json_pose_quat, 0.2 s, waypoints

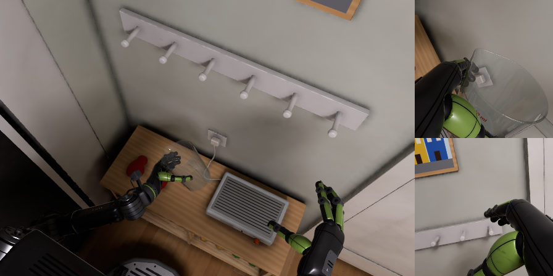R 377 -311 855, 61 60 -51, 79 -44 43, 96, tips 15 -12 123, 21 106 124, 4 106 125, -13 107 122, -28 104 102. L 502 18 402, 70 -70 -14, -58 -68 45, 96, tips 15 11 122, 21 -119 115, 3 -111 122, -13 -109 120, -28 -109 99. Camera 124 -223 1526, 41 17 -90, 45 -89 3
{"right": {"position": [0.377, -0.311, 0.855], "rotation": [0.062, -0.690, -0.528, -0.491], "gripper": 0.096, "thumb": [0.015, -0.012, 0.123], "index": [0.021, 0.106, 0.124], "middle": [0.004, 0.106, 0.125], "ring": [-0.013, 0.107, 0.122], "little": [-0.028, 0.104, 0.102]}, "left": {"position": [0.502, 0.018, 0.402], "rotation": [0.384, 0.747, -0.116, 0.530], "gripper": 0.096, "thumb": [0.015, 0.011, 0.122], "index": [0.021, -0.119, 0.115], "middle": [0.003, -0.111, 0.122], "ring": [-0.013, -0.109, 0.120], "little": [-0.028, -0.109, 0.099]}}

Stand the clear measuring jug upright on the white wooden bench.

{"right": {"position": [0.378, -0.311, 0.855]}, "left": {"position": [0.496, 0.029, 0.364], "rotation": [0.369, 0.749, -0.185, 0.518], "gripper": 0.095, "thumb": [0.016, -0.014, 0.125], "index": [0.020, -0.112, 0.118], "middle": [0.004, -0.098, 0.124], "ring": [-0.013, -0.107, 0.121]}}
